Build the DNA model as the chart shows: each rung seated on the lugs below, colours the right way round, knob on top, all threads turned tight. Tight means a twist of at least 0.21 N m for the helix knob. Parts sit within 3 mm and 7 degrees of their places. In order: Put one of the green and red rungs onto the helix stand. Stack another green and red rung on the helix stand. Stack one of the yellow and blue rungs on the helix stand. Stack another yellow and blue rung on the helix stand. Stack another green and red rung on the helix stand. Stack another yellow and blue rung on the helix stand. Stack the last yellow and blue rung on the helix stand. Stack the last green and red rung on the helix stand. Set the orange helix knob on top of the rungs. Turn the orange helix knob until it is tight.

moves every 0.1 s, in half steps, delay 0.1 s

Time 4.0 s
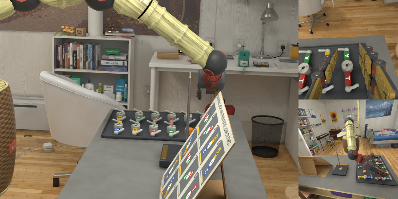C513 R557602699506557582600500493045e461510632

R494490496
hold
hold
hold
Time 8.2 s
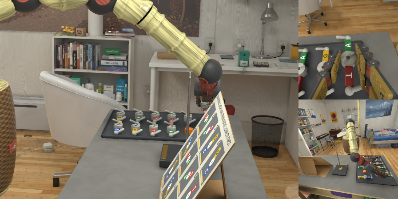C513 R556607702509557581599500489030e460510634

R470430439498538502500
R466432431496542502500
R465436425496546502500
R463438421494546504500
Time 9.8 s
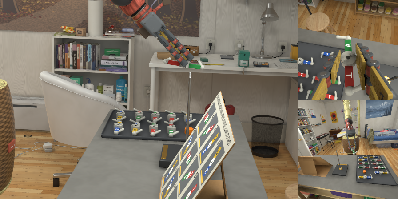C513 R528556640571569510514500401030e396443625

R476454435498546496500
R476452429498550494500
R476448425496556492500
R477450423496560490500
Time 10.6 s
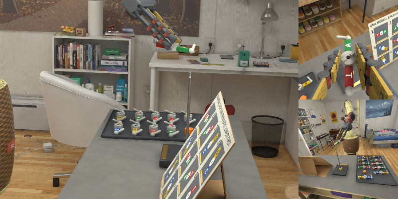C513 R516539608560562450436500423030e382454626

R508490452494566494500
R515502462494564496500
R521512473494562498500
R523518479496558498500
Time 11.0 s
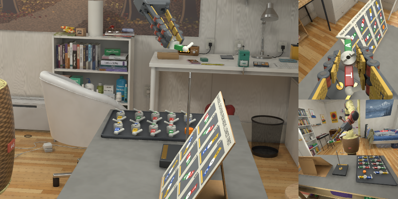C513 R518539599532559426408500461030e404461631

R525522483498554498500
R524522489498550498500
R522524495498542498500
R518522501498528498500
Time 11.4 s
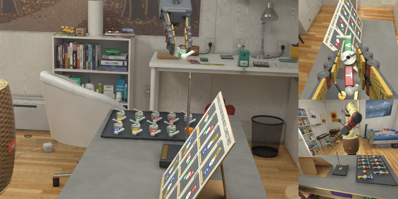C513 R524544597501558419400500499030e426474634

R512516502498516500500
R504506502
hold
hold
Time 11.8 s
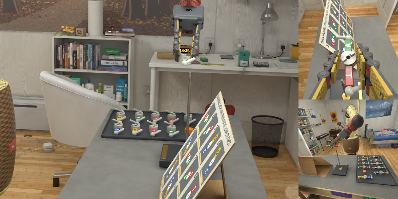C513 R527548597492557418400500510030e432479635

R498496498502500498500
hold
hold
hold
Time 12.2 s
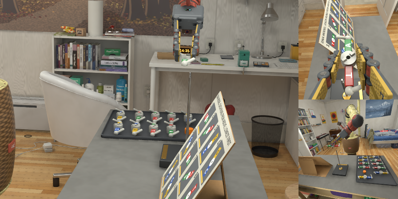C513 R527548597492558419400500510030e432479635

R506500508
R511506518500498500500
R515510527
R515512527500498500500
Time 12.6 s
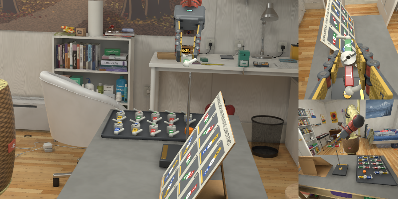C513 R529549600493558419400500509030e434482637

R509512520500498500500
R506514512
R500516504
R498514498
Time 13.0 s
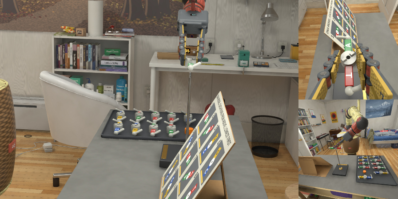C513 R531552605493558419400500508030e436485639

R496512496
R496512498
R496512498
R496512498
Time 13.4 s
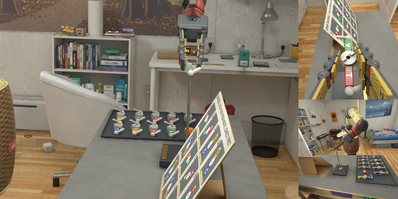C513 R531555604493558419400500508030e437486639

hold
hold
hold
R498496498
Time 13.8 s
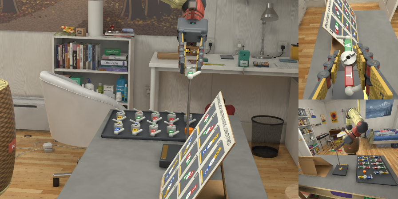C513 R531557605493558419400500508030e437486639

hold
R498498498
R496500498
R496506498
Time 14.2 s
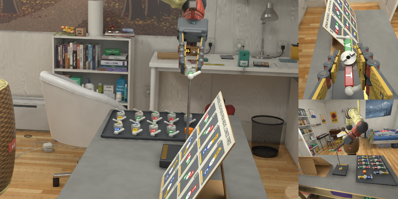C513 R532558605493558419400500508030e437487639

R496512498
R498520498
R498528498
R496542498
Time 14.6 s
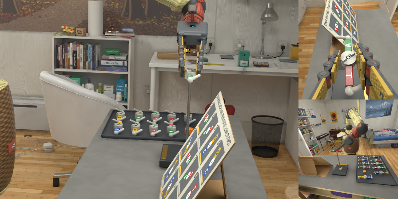C513 R531561604493558419400500508030e438488639

R496558498
R496576498
R496586498
R496590498
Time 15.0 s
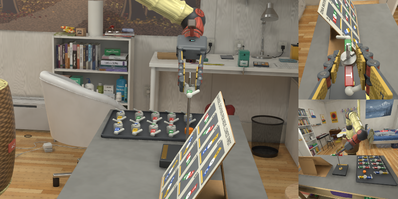C513 R531573604493558419400500508030e440494640

R496590500
R496588498
R496588498
R496582498
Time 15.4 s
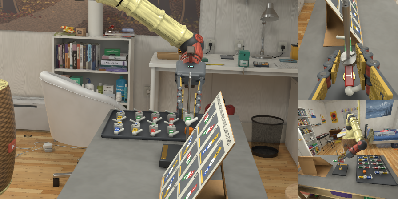C513 R532593604493558419400500509030e444505641

R496572500
R496554500
R496540498
R496526498
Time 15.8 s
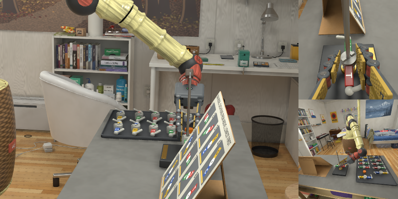C513 R532610604493558418400500508030e447517641

R496516500502500500514
R496506500
hold
hold
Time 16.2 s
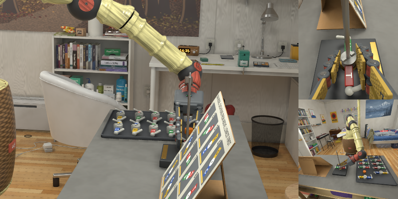C513 R531614604493558419400500508031e448518642

hold
hold
hold
hold
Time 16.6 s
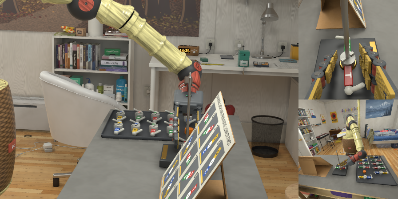C513 R531614605493558419400500508045e448518642

hold
R500482512
R501464530
R500442554
R496434570
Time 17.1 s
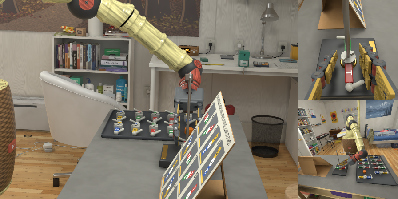C513 R532610609493558419400500508045e447515645

R487436588
R473450597500500500500
R454466609498500500500
R444478614
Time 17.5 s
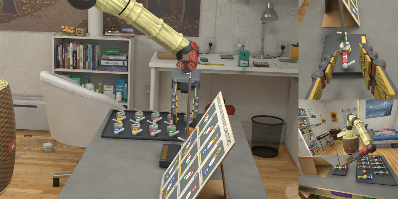C513 R528598629494558419400500507045e443509655

R440488618
R440496618500500500500
R442510614
R446522608500500502500
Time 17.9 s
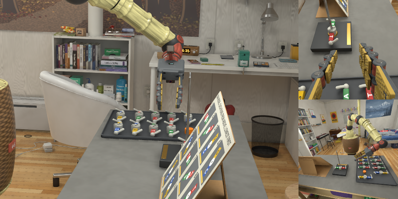C513 R516597655495558418400501507045e437508668

R455538589
R466546567
R479546537500500500500
R489534516
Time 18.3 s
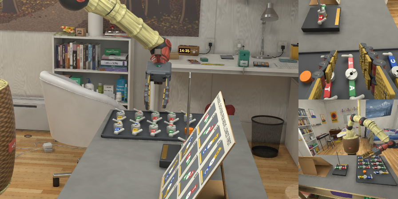C513 R508605673495557418400500507045e435517677

R494518500
Re500542500
R498498498
hold
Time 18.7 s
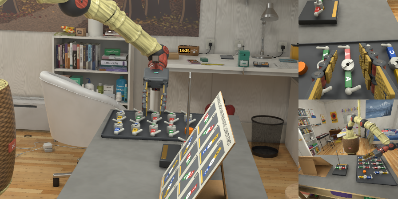C513 R507609674495557418400500506045e435519677

R498500498
R500514496
R500532492
R500542490
